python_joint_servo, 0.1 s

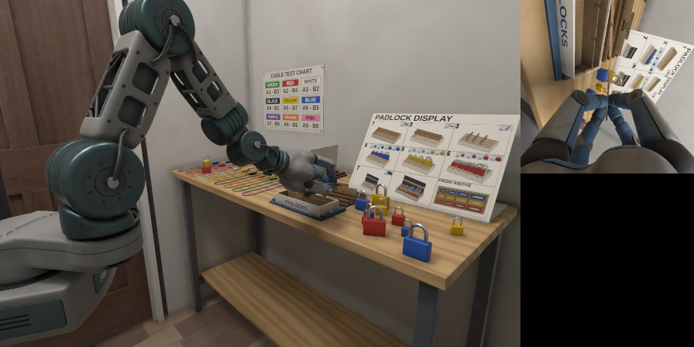R joints 27 -59 22 128 21 -31 48, 707 109 927, 88 18 -45, 48 -38 79, 2, tips 0 -10 156, 12 0 156, 0 11 156, -11 0 156. Torso joints 531. Base. Camera 338 -570 1146, 25 94 -24, 96 -27 -4
arm.servo_j([0.474, -1.031, 0.388, 2.242, 0.366, -0.540, 0.841])
arm.gripper.move(0.002)
arm.move_thumb(0.000, -0.010, 0.156)
arm.move_index(0.012, 0.000, 0.156)
arm.move_middle(0.000, 0.011, 0.156)
arm.move_ring(-0.011, 0.000, 0.156)
torso.move(0.531)
base.move(0.000, 0.000, 0.000)

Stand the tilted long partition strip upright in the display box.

arm.servo_j([0.444, -0.986, 0.327, 2.151, 0.295, -0.262, 0.757])
arm.gripper.move(0.000)
arm.move_thumb(0.000, 0.002, 0.149)
arm.move_index(-0.007, 0.000, 0.145)
arm.move_middle(0.000, -0.006, 0.145)
arm.move_ring(0.009, 0.000, 0.145)
